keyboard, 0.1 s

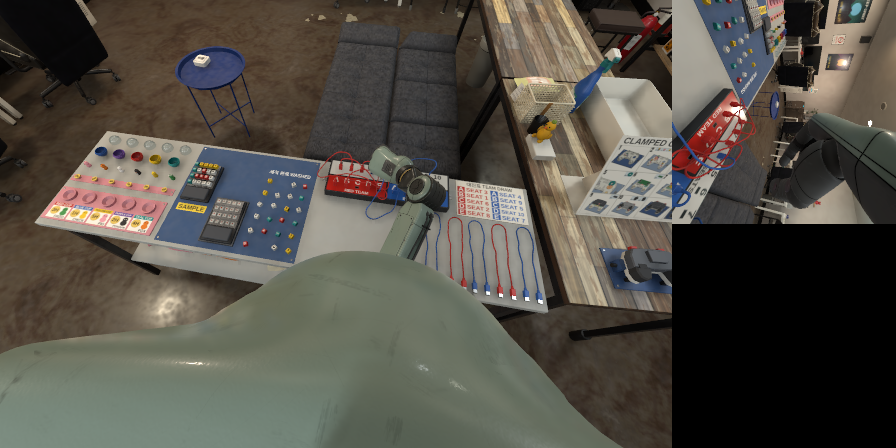R 168 667 578, 31 58 75, -90 -8 44, 11, tips 20 35 149, 21 78 150, 8 52 90, -13 48 80. Base. Camera 921, 0 88 47, 100 0 0

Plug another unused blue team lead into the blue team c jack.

> d7 f7 s12 e5 j2 x1
